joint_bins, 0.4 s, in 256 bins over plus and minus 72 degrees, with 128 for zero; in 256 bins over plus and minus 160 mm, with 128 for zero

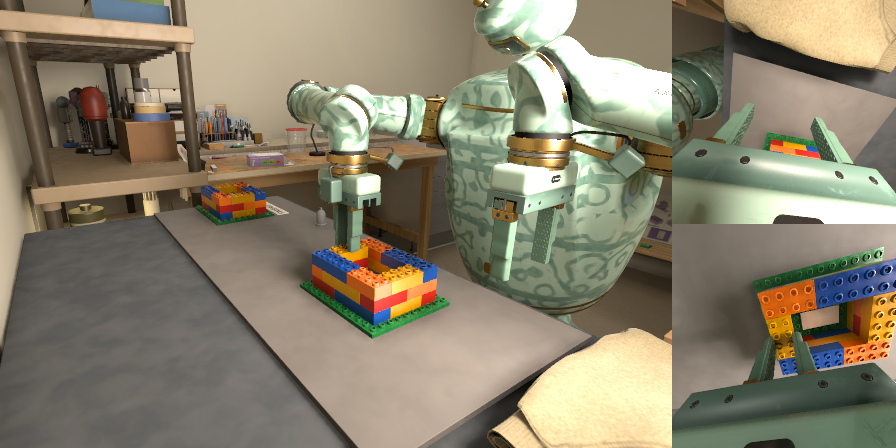R joints 115 25 -96 104 130 -104 109, 492 -70 85, 0 0 -100, -4 100 0, 24. L joints 103 51 -72 129 146 -130 37, 419 201 129, 1 0 -100, 100 4 1, 80. Torso joints 189. Base. Camera 867 461 323, -53 -79 -30, -83 55 0

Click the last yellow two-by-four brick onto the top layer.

131 128 128 129 131 127 129 80 128 128 128 129 128 128 128 186 128 128 128 128
